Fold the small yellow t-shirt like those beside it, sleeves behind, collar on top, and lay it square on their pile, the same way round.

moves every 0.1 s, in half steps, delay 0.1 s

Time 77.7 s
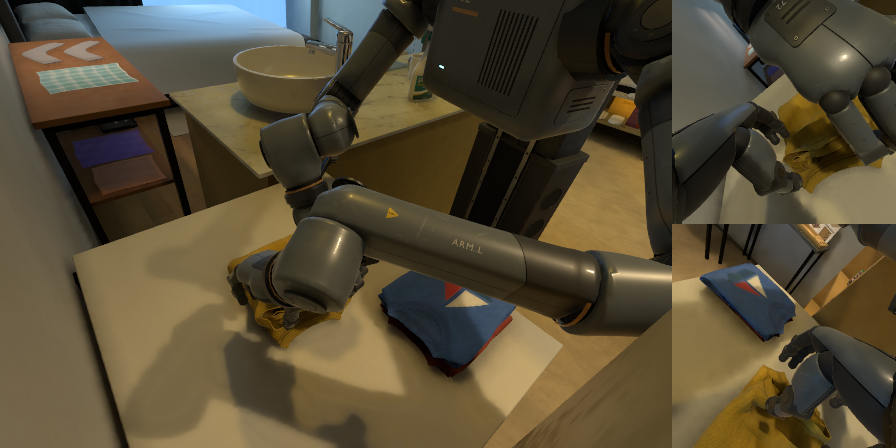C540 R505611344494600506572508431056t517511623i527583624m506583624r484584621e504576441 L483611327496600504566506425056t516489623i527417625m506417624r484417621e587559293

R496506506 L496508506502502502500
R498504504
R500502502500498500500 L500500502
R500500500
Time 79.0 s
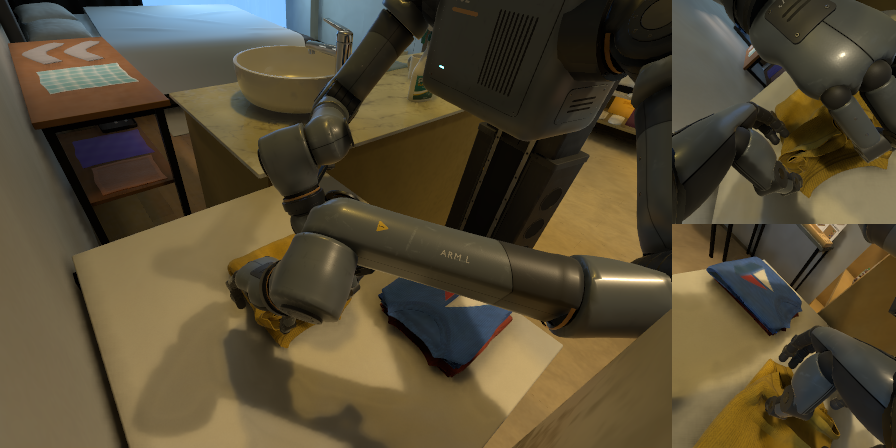C540 R504615345493600506573509432056t517511623i527583624m506583624r484584621e504576442 L481615328495600506565508424056t516490623i527417625m506417624r484417621e585561295

R500516500500502500500 L498514498500498500500
R500512500 L500512500
R500508500 L500510500
R500504500
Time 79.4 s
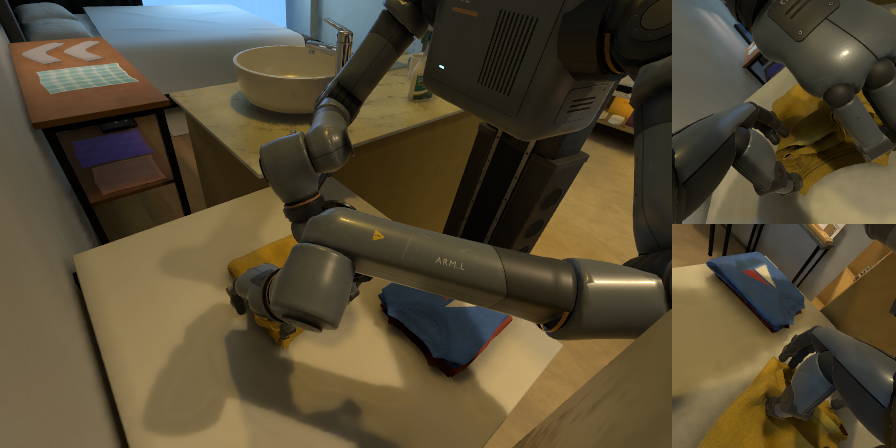C540 R504618345493600507572509432056t517511623i527583624m506583624r484584621e505577442 L481619328495600506566508425056t516490623i527417625m506417624r484417621e585562296

hold
hold
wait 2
R500502502 L500502500
R500504502 L500504500
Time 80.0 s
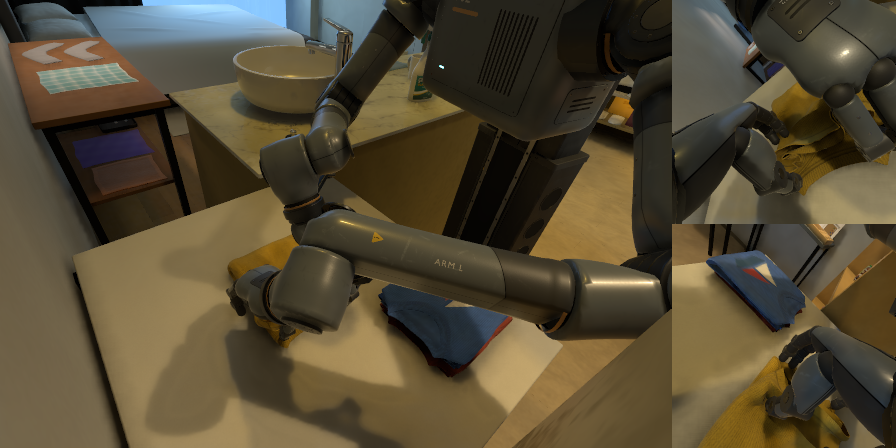C540 R504619345493600507572509432056t517511623i527583624m506583624r484584621e505577442 L481619328495600506566508425056t516490623i527417625m506417624r484417621e585562296

R500506500 L500506500
R500508500 L500506500
R500506500 L500506502
R500506500 L500506502
